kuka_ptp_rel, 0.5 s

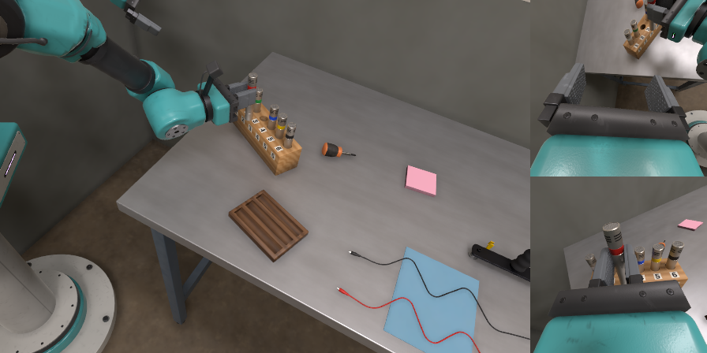R joints -30 54 101 7 -56 158, 738 115 167, 91 42 0, 42 -91 0, 19. L joints 3 6 118 105 0 14, 559 262 282, 84 -15 -53, -45 -73 -52, 94. Camera 635 -546 661, 17 63 -76, 99 -13 11

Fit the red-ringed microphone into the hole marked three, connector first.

R: PTP_REL {A1 0.52, A2 3.93, A3 -8.29, A4 0.99, A5 3.92, A6 -1.16}
R: GRIP(0.0)
